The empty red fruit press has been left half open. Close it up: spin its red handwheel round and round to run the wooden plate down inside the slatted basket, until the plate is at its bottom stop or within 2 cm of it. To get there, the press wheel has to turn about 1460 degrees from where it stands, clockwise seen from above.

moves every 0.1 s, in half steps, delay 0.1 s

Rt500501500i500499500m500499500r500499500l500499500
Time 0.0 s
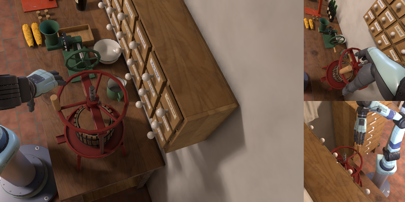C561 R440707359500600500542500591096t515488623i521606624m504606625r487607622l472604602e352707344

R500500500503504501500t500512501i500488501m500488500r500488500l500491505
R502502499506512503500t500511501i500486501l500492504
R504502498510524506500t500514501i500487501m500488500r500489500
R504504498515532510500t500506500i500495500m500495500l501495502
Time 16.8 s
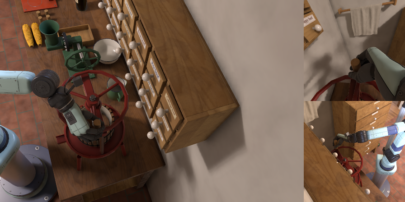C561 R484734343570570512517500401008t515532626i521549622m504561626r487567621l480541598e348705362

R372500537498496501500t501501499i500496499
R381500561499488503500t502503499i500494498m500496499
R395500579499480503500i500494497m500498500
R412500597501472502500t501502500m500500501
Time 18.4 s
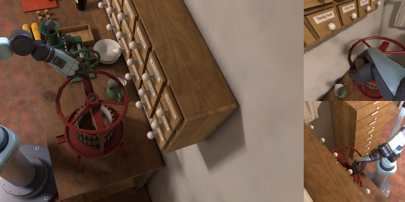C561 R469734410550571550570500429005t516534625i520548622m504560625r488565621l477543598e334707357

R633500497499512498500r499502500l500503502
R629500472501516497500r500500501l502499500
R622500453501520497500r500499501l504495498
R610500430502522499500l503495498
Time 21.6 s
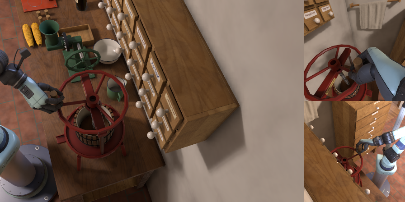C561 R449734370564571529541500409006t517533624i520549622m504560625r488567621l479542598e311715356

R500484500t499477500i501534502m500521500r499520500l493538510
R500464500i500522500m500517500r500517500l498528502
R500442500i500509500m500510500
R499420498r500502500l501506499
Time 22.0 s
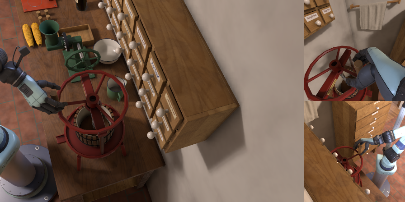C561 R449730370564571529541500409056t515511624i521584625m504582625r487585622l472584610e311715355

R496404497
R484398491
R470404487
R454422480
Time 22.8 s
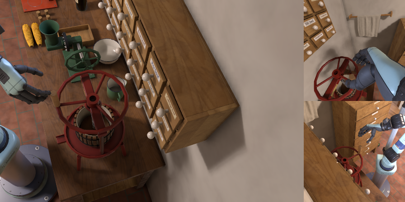C561 R439703366564571529541500409060t515509624i521585625m504584625r487585622l472587610e312715354

hold
hold
hold
hold
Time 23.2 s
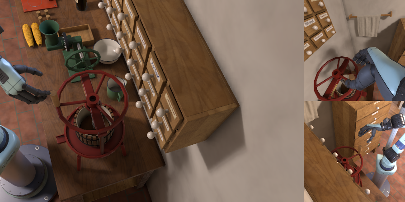C561 R439703366564571529541500409060t515509624i521585625m504584625r487585622l472587610e312715354

hold
hold
hold
hold
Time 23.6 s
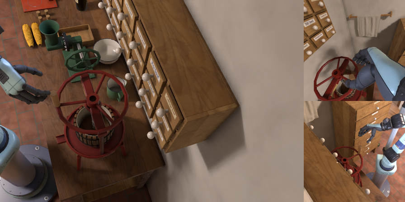C561 R439703366564571529541500409060t515509624i521585625m504584625r487585622l472587610e312715354

hold
hold
hold
hold
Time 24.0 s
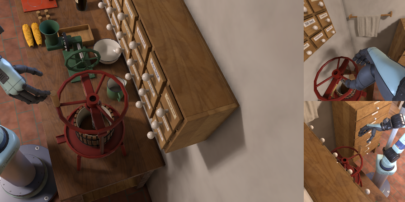C561 R439703366564571529541500409060t515509624i521585625m504584625r487585622l472587610e312715354

hold
hold
hold
hold
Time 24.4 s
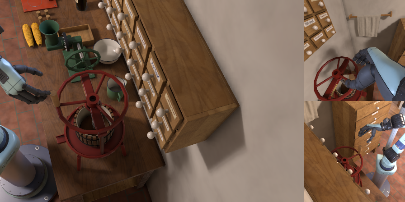C561 R439703366564571529541500409060t515509624i521585625m504584625r487585622l472587610e312715354

done
